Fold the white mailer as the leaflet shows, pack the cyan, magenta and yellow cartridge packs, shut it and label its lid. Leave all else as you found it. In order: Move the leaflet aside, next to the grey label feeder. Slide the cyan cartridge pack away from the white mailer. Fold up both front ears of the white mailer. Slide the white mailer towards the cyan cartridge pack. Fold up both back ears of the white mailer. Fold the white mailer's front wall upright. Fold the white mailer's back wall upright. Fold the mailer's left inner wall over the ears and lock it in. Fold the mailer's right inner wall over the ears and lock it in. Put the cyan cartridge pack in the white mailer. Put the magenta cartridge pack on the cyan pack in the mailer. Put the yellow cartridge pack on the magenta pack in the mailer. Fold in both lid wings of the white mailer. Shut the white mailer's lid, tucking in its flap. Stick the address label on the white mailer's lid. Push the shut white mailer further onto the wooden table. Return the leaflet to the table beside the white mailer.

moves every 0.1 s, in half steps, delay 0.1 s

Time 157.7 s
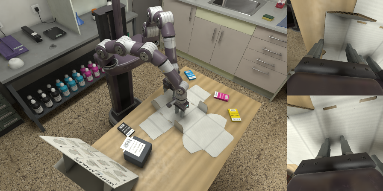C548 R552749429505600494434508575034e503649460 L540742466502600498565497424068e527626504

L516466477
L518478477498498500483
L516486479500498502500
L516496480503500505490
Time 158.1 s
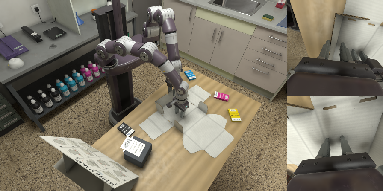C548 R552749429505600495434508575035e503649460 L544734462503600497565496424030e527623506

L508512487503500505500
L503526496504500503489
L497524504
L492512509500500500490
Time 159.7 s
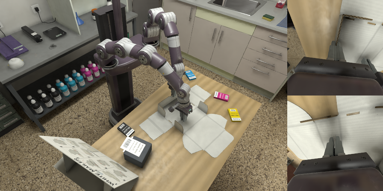C548 R558744413514598484436521574000e501651456 L546738460500600500564500423002e530627503

R530484400479502482500
R504490421486502487500
R477498447
R460504462
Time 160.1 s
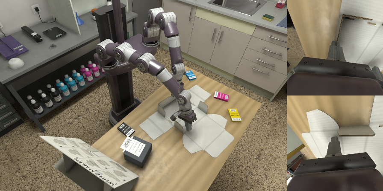C548 R561742394523593473440535572000e499659450 L546738460500600500564500423002e530627503

R461504469
R475502479
hold
R498500500
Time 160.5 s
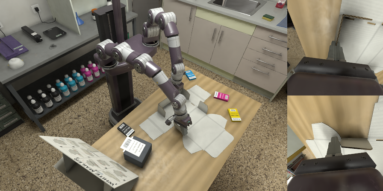C548 R555743389524593473440536572000e495657446 L546738460500600500564500423002e530627503

hold
hold
R492500501
R486498501498500500500
R482490507496500497500
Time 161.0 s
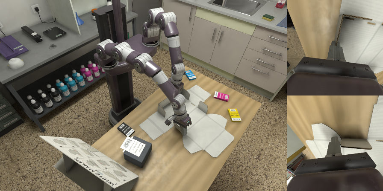C548 R554742389524593472440537571000e495657446 L546738459500600500564500423002e530627502

R483484513495500495500
R483476517493500495500
R480472523491500494500
R475468528489500492500
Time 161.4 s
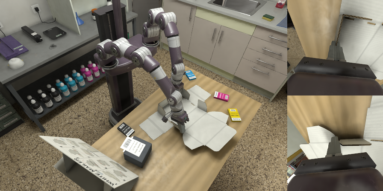C548 R551738391528590467442543569000e493648448 L546738459500600500564501423002e530627503

R472466532490500490500
R469468537493500493500
R466472541500500500500
R464480542507500507500
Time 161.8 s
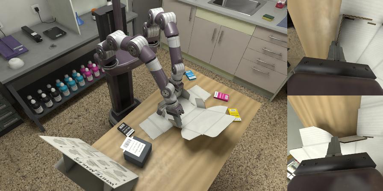C548 R546731398533586461445551566000e489636453 L546738459500600500564501423002e530627503

R462486542514500513500
R462496544518500515500
R462502544520500516500
R464512542521500518500
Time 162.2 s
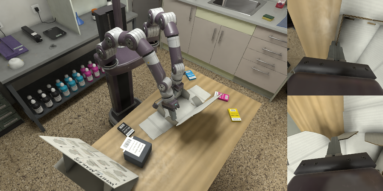C548 R538728407526591469441541570000e486627456 L546738459500600500564500423002e530627502

R467518539523500518524
R469520537525500521500
R469516535525500521540
R474510530525500521526
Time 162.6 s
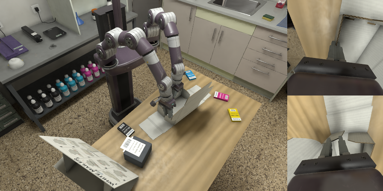C548 R531731415513598484437520575038e486627456 L546738460500600500564500423002e530627502

R477508524523500520528
R482510519518500515500
R478520520514500511500
R485520514
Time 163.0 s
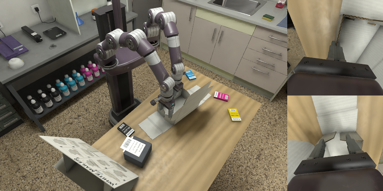C548 R528731420503600497436504576067e487628455 L545738460500600500563500422003e530627503

R490522508
R496522511
R501520514
hold
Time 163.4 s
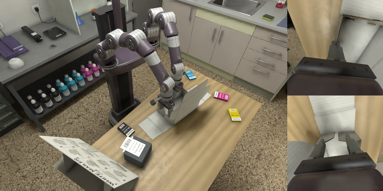C548 R527731421502600499436502577066e487628455 L545738460500600500563500422002e530627503

hold
hold
hold
L500512498500496500519
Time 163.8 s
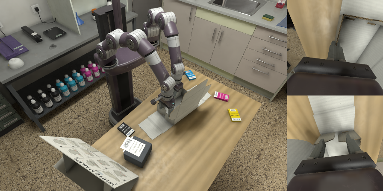C548 R528731422502600499436502577067e487628455 L545738460500600500563500422002e530627503

L500502498500496500521
R495520503501498504500 L500466498
L504430503500496500500
L528438513498478500500
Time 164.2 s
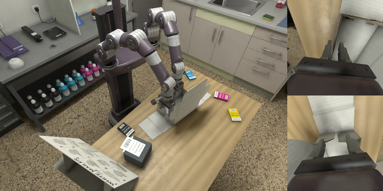C548 R528731422501600500436501577068e487628456 L546734459500600500564500423023e529626503

L557466522496456499500
L578488528494438499500
R496520501 L588500532494430499497
L593502535494428499500
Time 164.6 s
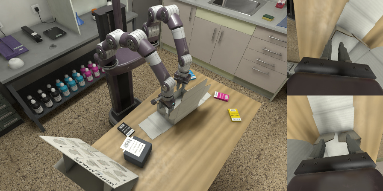C548 R528731422501600500436501577067e487628456 L558727464501600496587497450023e533620510

L595502535492428499496
L595504535492428497500
L593504535494428497500
L593502535494428497500
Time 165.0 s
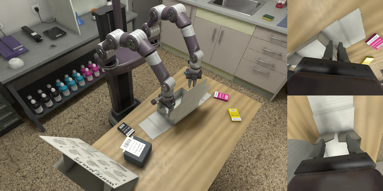C548 R528731422501600500436501577067e487628456 L578728472504600493600496501018e543621515

L593502535492428497500
L589510534492428497500
L583518535494432499497
L571534533496456499500
